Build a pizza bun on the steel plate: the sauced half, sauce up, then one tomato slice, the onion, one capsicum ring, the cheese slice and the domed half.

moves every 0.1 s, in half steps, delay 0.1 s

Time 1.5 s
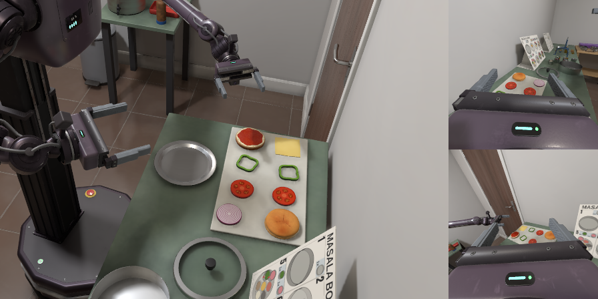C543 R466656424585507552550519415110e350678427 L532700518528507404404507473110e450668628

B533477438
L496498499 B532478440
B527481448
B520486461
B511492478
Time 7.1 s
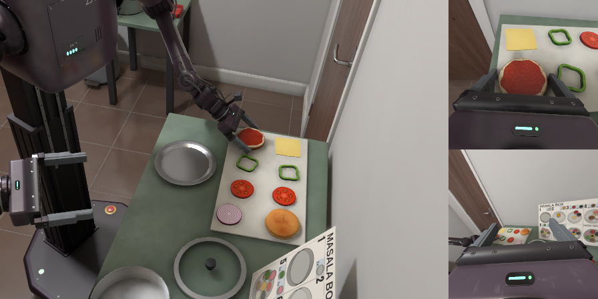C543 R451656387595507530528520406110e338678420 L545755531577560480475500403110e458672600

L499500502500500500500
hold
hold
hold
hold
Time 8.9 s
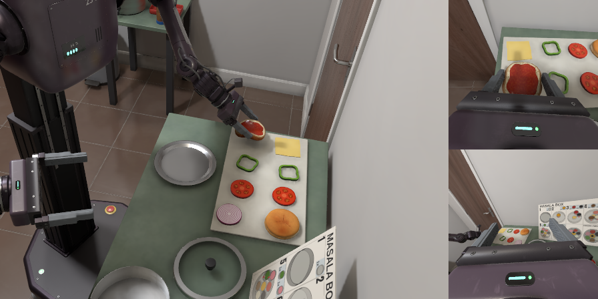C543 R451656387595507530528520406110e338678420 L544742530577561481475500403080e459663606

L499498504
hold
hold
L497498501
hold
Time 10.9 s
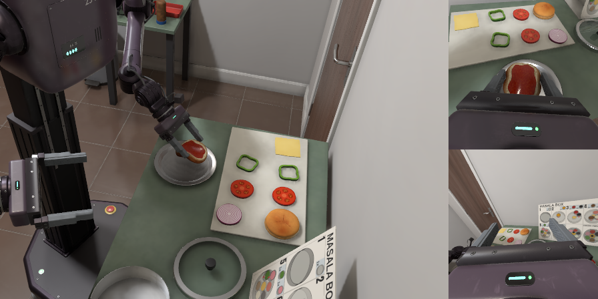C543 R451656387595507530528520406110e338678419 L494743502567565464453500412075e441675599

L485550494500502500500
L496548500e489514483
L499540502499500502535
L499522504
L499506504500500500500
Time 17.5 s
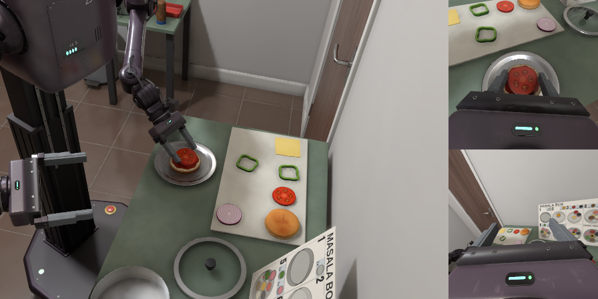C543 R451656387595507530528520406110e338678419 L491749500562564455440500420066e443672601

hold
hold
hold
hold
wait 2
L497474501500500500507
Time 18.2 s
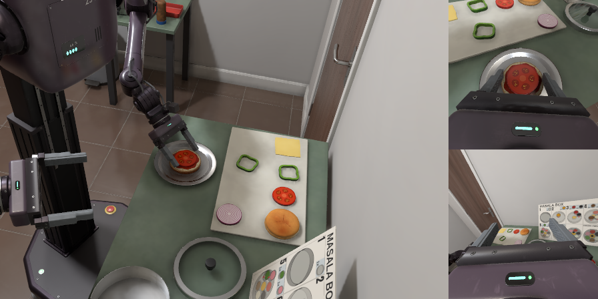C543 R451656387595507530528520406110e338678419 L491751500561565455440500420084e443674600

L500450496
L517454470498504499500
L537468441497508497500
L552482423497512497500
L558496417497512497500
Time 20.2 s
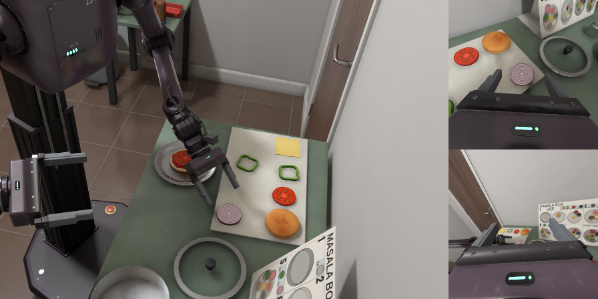C543 R451656387595507530528520406110e338678420 L519743456553559439425500434091e461692573

L522540480
L522544480500500500477
L517538483
L510528489e498508471
L504514495
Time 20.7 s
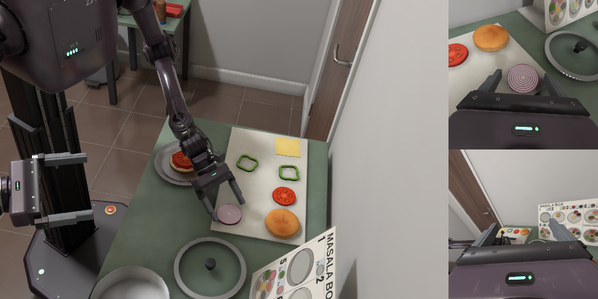C543 R451656386595507530528520406110e338678420 L525754451553559439425500434090e463695565

hold
L500498504
hold
hold
hold
hold
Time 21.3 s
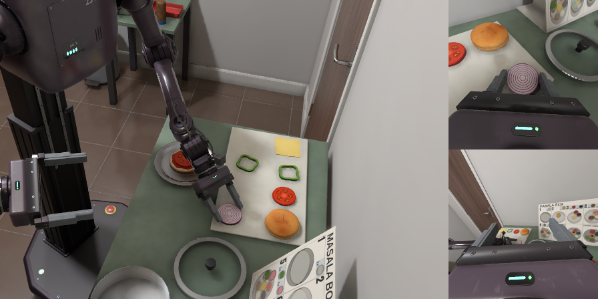C543 R451656387595507530528520406110e338678420 L525755450553559439425500434069e462695563

L499496502
L499478502
L499458504
L495448507
L494450511
L495468509
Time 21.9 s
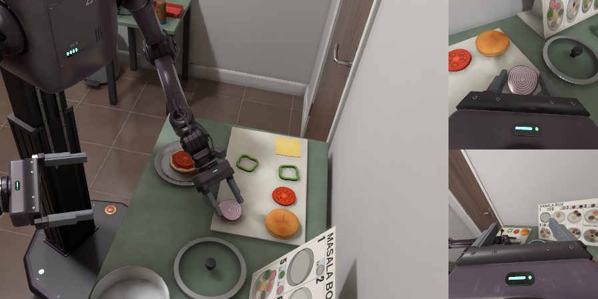C543 R451656387595507530528520406110e338678420 L525749450553559439425500434069e463694566

hold
hold
hold
hold
L484496526500500500500
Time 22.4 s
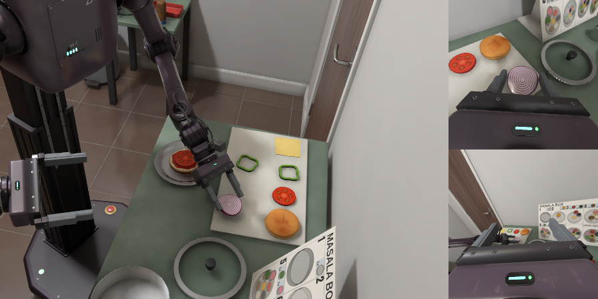C543 R451656387595507530528520406110e338678420 L524744451553559439425500434068e463693568

L466494551502500501500e481488546
L450494571503500503500e474478565
L442492583e474464576
L439492588502500501500e476454581
L439492588504500501500e480446578
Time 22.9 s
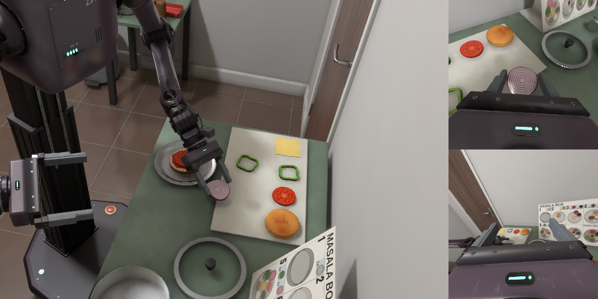C543 R451656387595507530528520406110e338678420 L514742466552561440425500434068e458688582

L440492587503500503500e484440573
L440492587503498503500
L440492587
L442496583502500501500
L455514564502500501500
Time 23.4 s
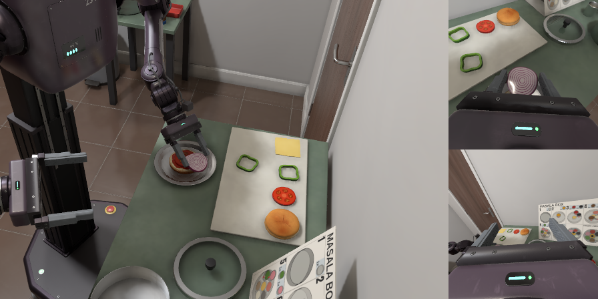C543 R451656387595507530528520406110e338678419 L497740490551564442425500434068e454670602

L472532541502500501500
L487542519
L495542507500500500519
L499524502
L499506502
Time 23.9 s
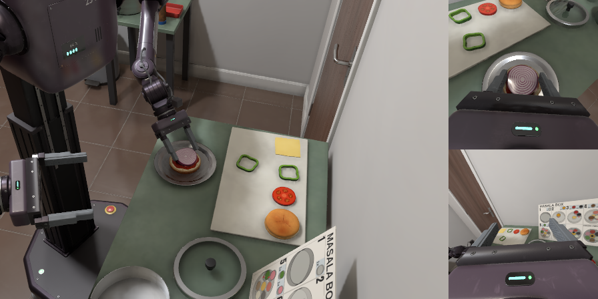C543 R451656387595507530528520406110e338678419 L490748500550565443425500434069e452666606

hold
hold
hold
hold
hold
L500474506500500500496
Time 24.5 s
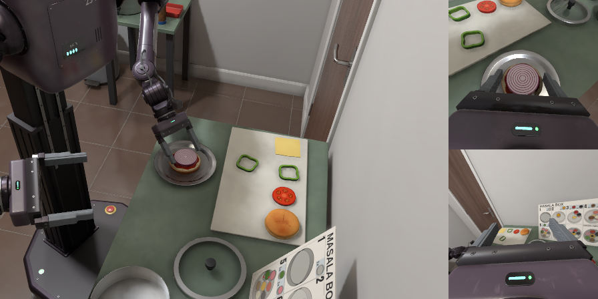C543 R451656387595507530528520406110e338678419 L490749500550565443425500434087e452666605

L508452512500496500500
L539456515498486499500
L573470516499476497500
L596486516497470497500
L605502516497466497500
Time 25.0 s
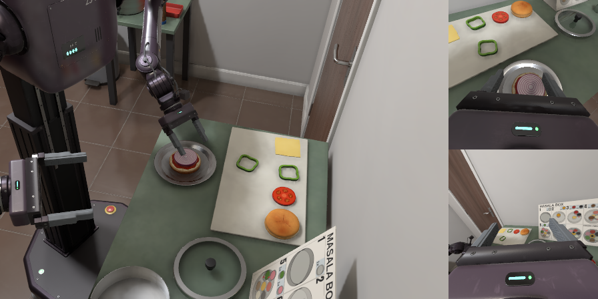C543 R451656387595507530528520406110e338678419 L499740502556564448432500427083e455662607

L603508517499468497500
L594506516499470497500e492542469
L576504513499474497500
L558502511499480497500
L540500508499486497500
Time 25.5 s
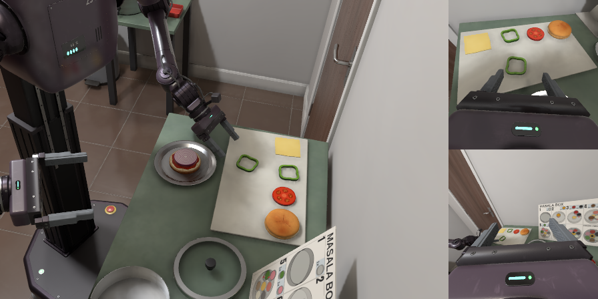C543 R451656387595507530528520406110e338678420 L526742506571562465456500410083e454673600

L524500505499492497500
L511500504500496500500
hold
hold
hold
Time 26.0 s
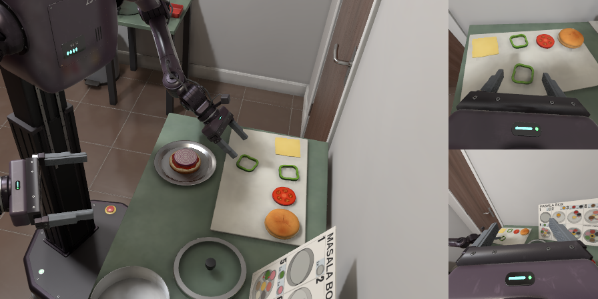C543 R451656387595507530528520406110e338678420 L533742507573561470462500407083e455676597

L510516497
L522534491
L529544490
L529544490500500500474
L522538493
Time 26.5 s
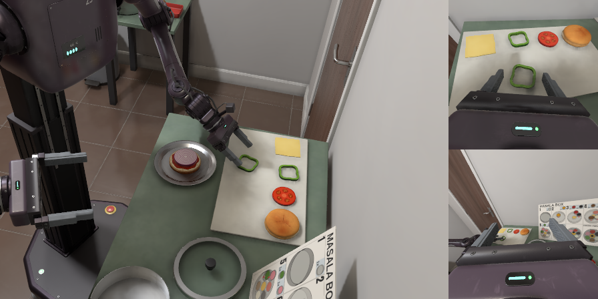C543 R451656387595507530528520406110e338678420 L538750505574561471463500407083e456680593

L515528495
L507514498
hold
hold
hold
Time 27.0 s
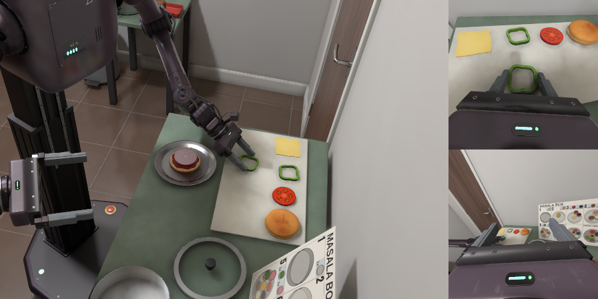C543 R451656387595507530528520406110e338678420 L541755504574561470462500407061e457683588

L499500502
hold
L499500502498500499497
L499496502
L499478502500500500500
L497458501
L493448502
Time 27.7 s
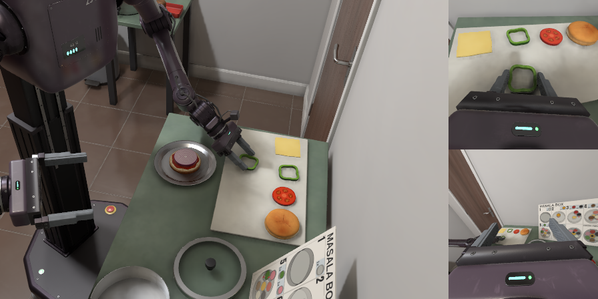C543 R451656387595507530528520406110e338678420 L541754504574561470462500407060e457682589

L489450500e496486518
L494470500
L496490500
L499498502
hold
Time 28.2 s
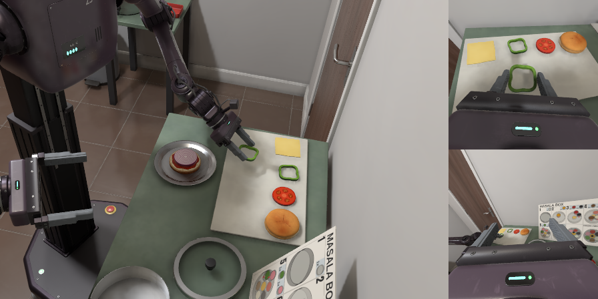C543 R451656387595507530528520406110e338678420 L539743504574561470462500407060e457679593

hold
hold
L470496500500502500500
L439492497501504503500
L412488495501506503500
L398486494501508503500
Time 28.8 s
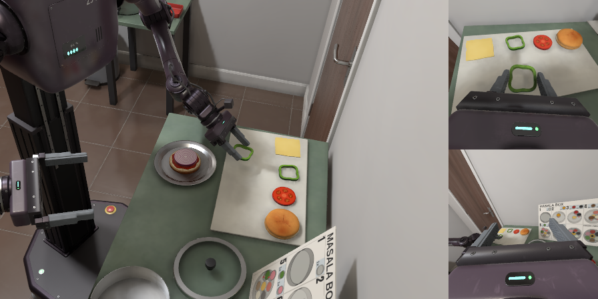C543 R451656387595507530528520406110e338678420 L533743503572562469461500408060e455678595

L391486494501508503500
L391486494501508503500
L394486493501506503500
L398490492501506503500e446500501
L420510496501506503500
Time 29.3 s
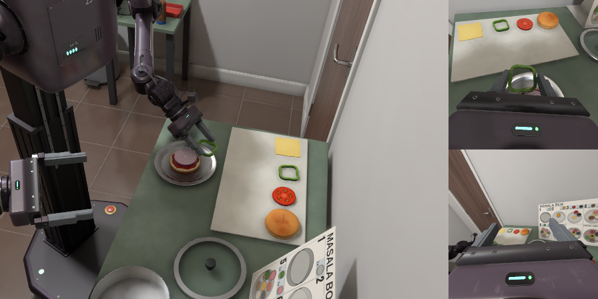C543 R451656387595507530528520406110e338678420 L503739501568564465454500411059e446675599

L447530499
L474540501
L493540502500500500521
L500524500
L499508502
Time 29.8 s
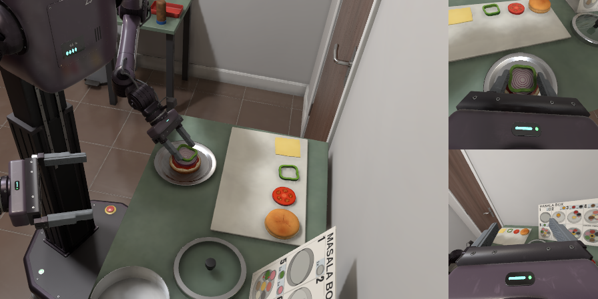C543 R451656387595507530528520406110e338678419 L491746500567565464452501412060e438677597

hold
hold
hold
hold
hold
L500472506500500500460
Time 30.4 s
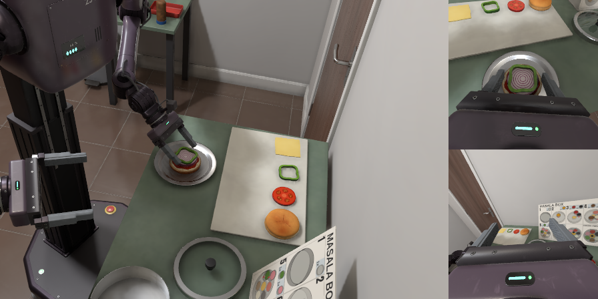C543 R451656387595507530528520406110e338678419 L491747500567565464452500412081e438677596

L506448513501502503500
L534456519505504510500
L564474524510508519500
L571488522513510522500e611440535
L566498518512510519500e617432524
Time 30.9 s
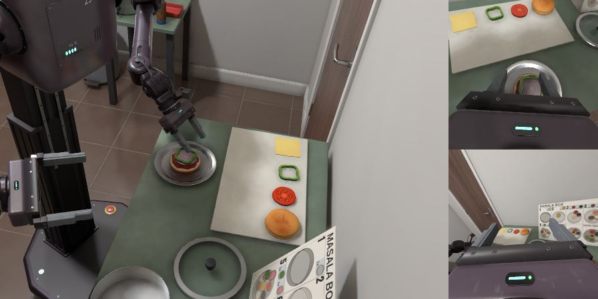C543 R450656387595507530528520406110e338678420 L500738504558573464448500415061e448670603

L562504517513508518500e607434512
L559504520513508518500e585446500
L558502522513508516500e566464490
L558500522515508518500e555482484
L566500524516508521500e544506474
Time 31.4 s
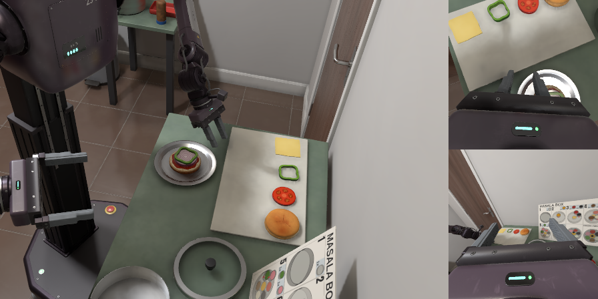C543 R451656387595507530528520406110e338678420 L518739509544585471441502419041e474655605

L579500527520510522500
L588500528521512525500
L593502530523514525500
L593508530524514526500
L590514529525514524500
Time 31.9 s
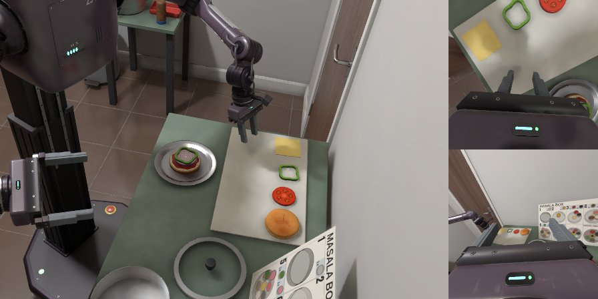C543 R451656387595507530528520406110e338678420 L542739517522596485432504426041e486662593

L580518525522514521500e571500411
L565516520520510516500e566478426
L551510519515508510500e551476438
L534506513511506506500e534482455
L518504509508502503500e520490469
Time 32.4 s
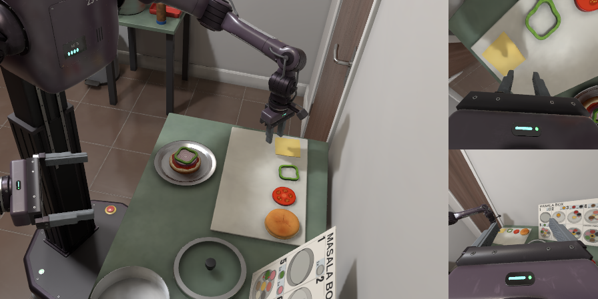C543 R451656387595507530528520406110e338678420 L562744523505600501425504434041e503662571

L507500505
hold
hold
L503516497
L507534492500502500500
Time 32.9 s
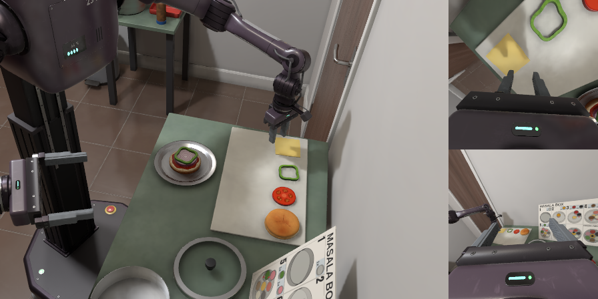C543 R451656387595507530528520406110e338678420 L564744523504600504424505435041e506661568

L508542490
L510542491
L507538494
L501528496
L498514499
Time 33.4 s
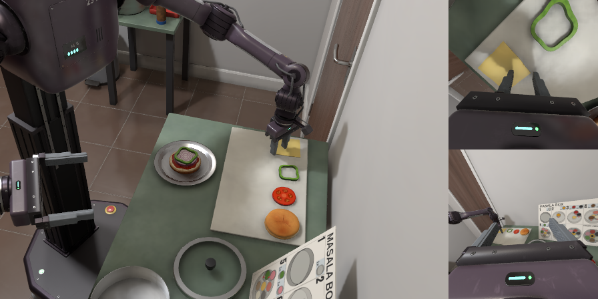C543 R451656387595507530528520406110e338678420 L566756521503600504424505436041e507664561

L497504501
hold
L497502501500500500460
hold
hold
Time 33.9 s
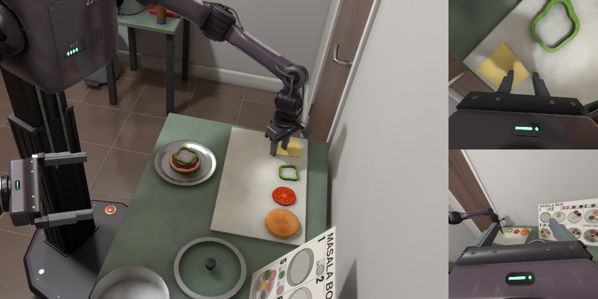C543 R451656387595507530528520406110e338678420 L566757521504600503424505436040e507664560

hold
hold
hold
hold
hold
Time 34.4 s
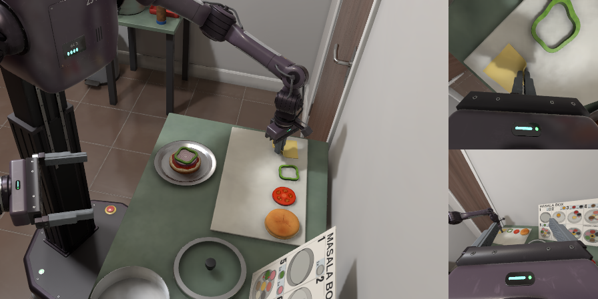C543 R451656387595507530528520406110e338678420 L566757521504600504424506436003e507664560

L496500500
L496478500
L495448502
L496418500
L491402501e516460521
L492408499e520446520
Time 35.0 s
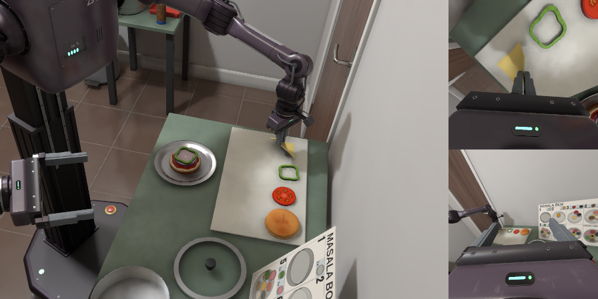C543 R451656387595507530528520406110e338678420 L566744520504600503424505436003e507661564

L494428500e522438515
L496460500e514458507
hold
hold
hold
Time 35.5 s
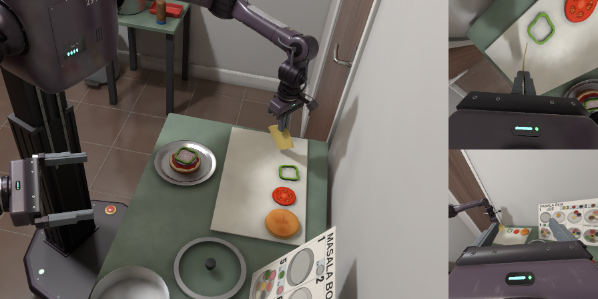C543 R451656387595507530528520406110e338678420 L565731520504600504424505435003e511650568

hold
hold
L497498501
hold
hold
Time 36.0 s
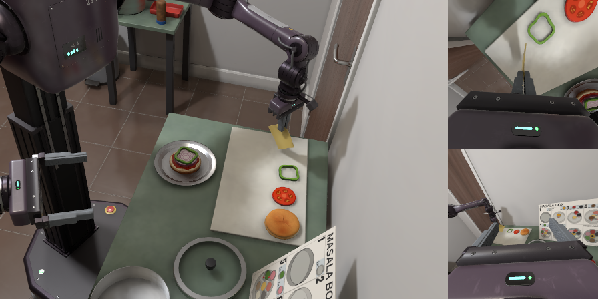C543 R451656387595507530528520406110e338678420 L565731520504600504424505436003e511650568

hold
hold
hold
L497498501
hold
